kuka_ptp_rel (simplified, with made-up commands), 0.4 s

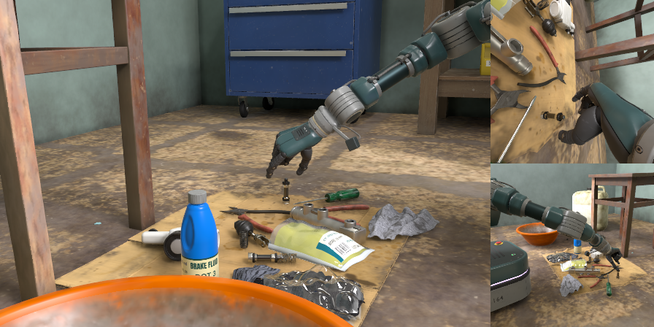R joints 62 50 -94 73 24 -25 25, 665 -323 90, 32 -44 -84, 83 56 2, 46, tips 15 6 124, 15 90 126, 6 44 74, -10 40 66, -21 39 60. Torso joints 33. Camera 494 936 424, 21 -95 -24, -98 -21 -2

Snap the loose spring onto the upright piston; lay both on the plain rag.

PTP_REL {A1 -0.45, A2 -5.81, A3 3.44, A4 3.28, A5 -3.63, A6 -11.80, A7 4.13}
GRIP(20.0)
SET_thumb({thumb_x -0.1, thumb_y 12.8, thumb_z 0.0})
SET_index({index_x 0.1, index_y -15.9, index_z 0.1})
